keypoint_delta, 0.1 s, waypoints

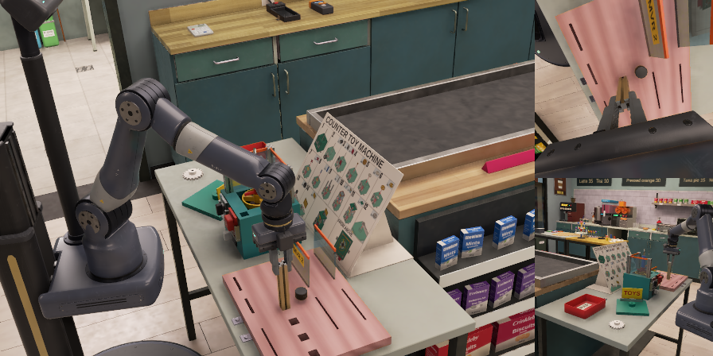R -30 884 1133, 0 100 0, 93 0 36, 19. Base. Camera 1805, -4 50 87, 100 7 0

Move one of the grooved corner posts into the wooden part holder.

R501510500517501506481501493 B500500501
